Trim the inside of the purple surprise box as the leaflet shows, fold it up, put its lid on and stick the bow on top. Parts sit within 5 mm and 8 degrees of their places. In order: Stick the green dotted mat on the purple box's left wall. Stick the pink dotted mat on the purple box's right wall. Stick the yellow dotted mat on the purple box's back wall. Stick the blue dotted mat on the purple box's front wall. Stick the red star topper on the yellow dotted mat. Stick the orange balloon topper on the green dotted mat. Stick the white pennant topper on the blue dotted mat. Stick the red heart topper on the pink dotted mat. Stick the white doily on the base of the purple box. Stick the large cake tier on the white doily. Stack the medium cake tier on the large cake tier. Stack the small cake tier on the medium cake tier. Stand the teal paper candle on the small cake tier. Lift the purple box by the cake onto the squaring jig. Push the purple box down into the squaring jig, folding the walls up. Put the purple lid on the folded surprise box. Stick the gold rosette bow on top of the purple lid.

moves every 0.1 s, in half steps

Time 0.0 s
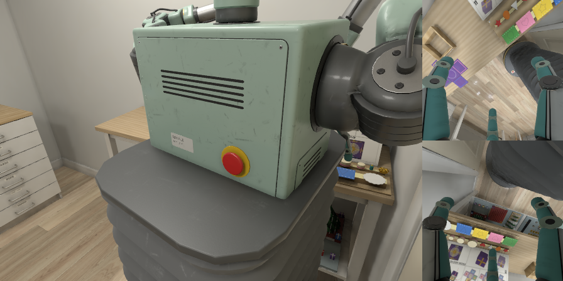C526 R566580401500600500423500564142t500418647i571541647m429541647e593460379 L524550477500600500577500436142t500582647i571459647m429459647e456507481

R499498496 L499498496
B501502503
B504509511
B507518522
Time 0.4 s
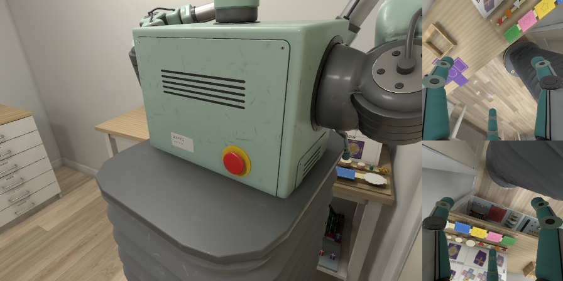C526 R564580403500600500421500562142t500418647i571541647m429541647e591460381 L521549478500600500579500438142t500582647i571459647m429459647e454507482

B511527534
L491502509 B514535544
B516542554
B518549562
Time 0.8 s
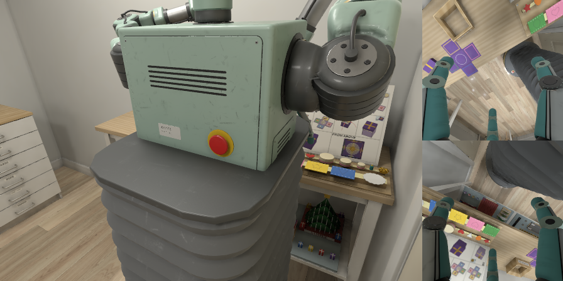C526 R546580427500600500413500550142t500418647i571541647m429541647e579460405 L493550495500600500587500450142t500582647i571459647m429459647e429507487

B520554568
B521558572
R498498496 B521561576
B522562578
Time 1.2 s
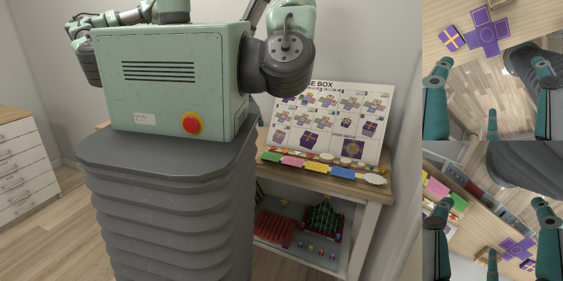C526 R514580456500600500405500530142t500418647i571541647m429541647e551460441 L447550511500600500595500470142t500582647i571459647m429459647e387507490

B522562578
B521561576
B520558572
B519553567
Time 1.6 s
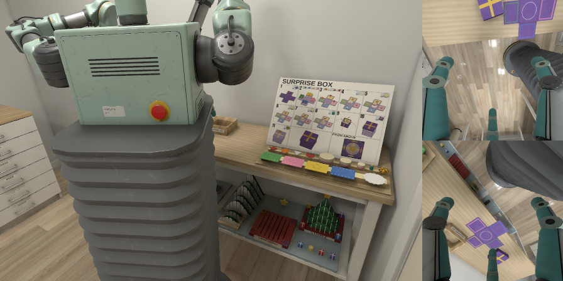C526 R474580478501600499400501508142t500418647i571541647m429541647e513460472 L396550517500600500600499492142t500582647i571459647m429459647e343507482

B518547560
B516541552
B513534543
B510525532
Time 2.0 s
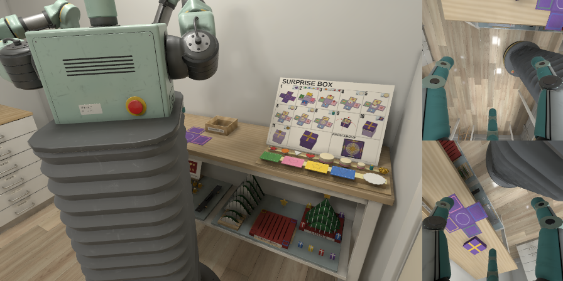C526 R446580487501600500400501493142t500418647i571541647m429541647e484459488 L364550514500600500600500507142t500582647i571459647m429459647e314507471

B507516521
B503507510
hold
hold
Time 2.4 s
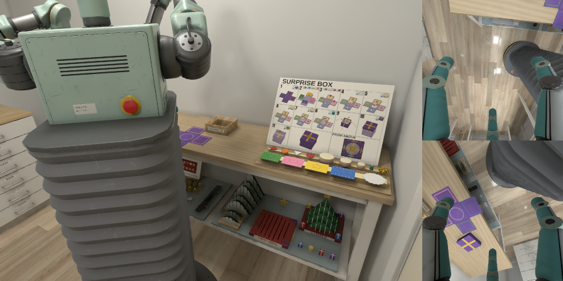C526 R442580488500600500400500490142t500418647i571541647m429541647e477459492 L359550512500600500600500510142t500582647i571459647m429459647e308507468

hold
hold
hold
hold
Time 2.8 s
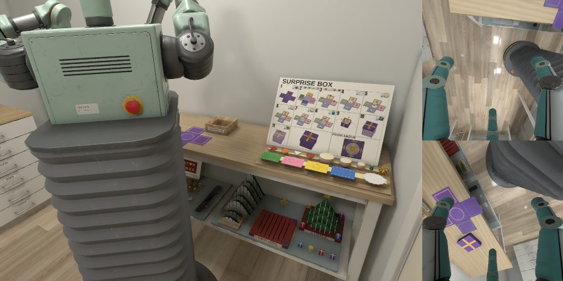C526 R441580488500600500400500490142t500418647i571541647m429541647e476460492 L358550513500600500600500510142t500582647i571459647m429459647e308507467

hold
hold
hold
hold
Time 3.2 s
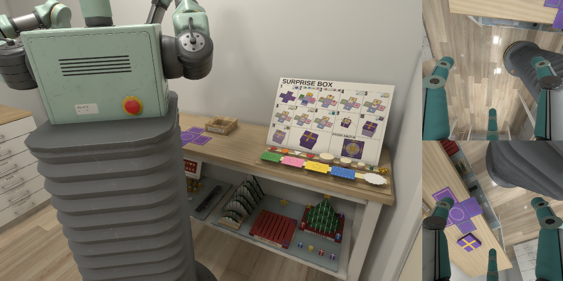C526 R442580488500600500400500490142t500418647i571541647m429541647e476460492 L359550513500600500600500510142t500582647i571459647m429459647e308507468

hold
R500502498 L500500498
R502512498e503518506 L502512498e502514502
R504528498e504536503 L502528498e502532504
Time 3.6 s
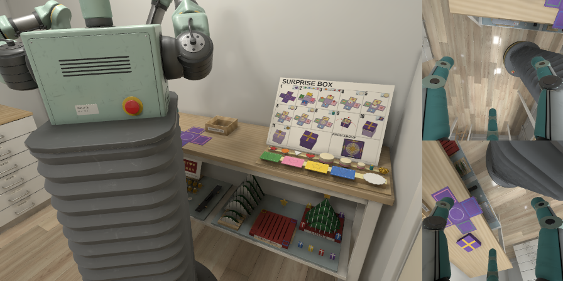C526 R442581488500600500400500490142t500418647i571541647m429541647e476460492 L359552513500600500600500510142t500582647i571459647m429459647e307507467

R504546498e503552506 L504546498e502550504
R504558498e495560507 L504556498e501558504
R502556498e495558507 L504552498e500554502
R501550496e501554504 L502546498e500550502
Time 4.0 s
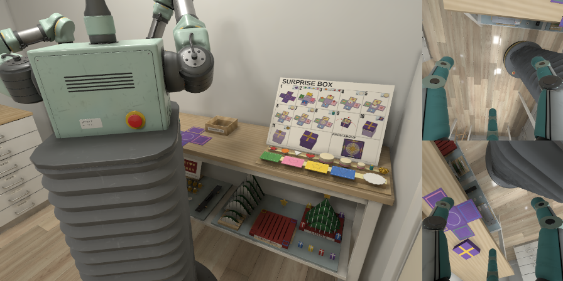C526 R442592488500600500400500490142t500418647i571541647m429541647e475470492 L359562513500600500600500510142t500582647i571459647m429459647e307517468

R501546496e504554503 L502544498e502548502
R503544496e506552503 L502544498e502548502
R504536498e512548500 L504534498e502544504
R504520498e512532500 L504518498
